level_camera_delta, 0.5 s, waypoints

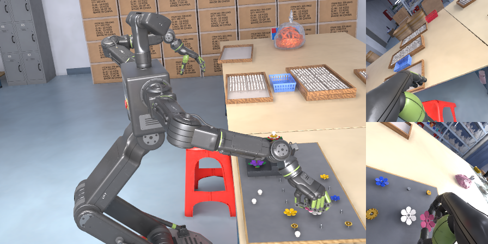R 333 772 1171, 0 100 0, 84 0 -54, 18, tips 17 23 106, 17 68 108, 6 43 69, -10 41 61, -22 40 55. L 0 560 2229, 0 100 0, -98 0 -21, 96, tips 15 12 123, 21 -106 124, 4 -106 125, -13 -107 122, -28 -104 102. Base. Camera 815, -3 35 94, 100 9 0

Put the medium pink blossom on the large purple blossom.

R434468676500523500497t500501499i500497499m500500500r500500501l500500500 L500500500500500500500 B500500500
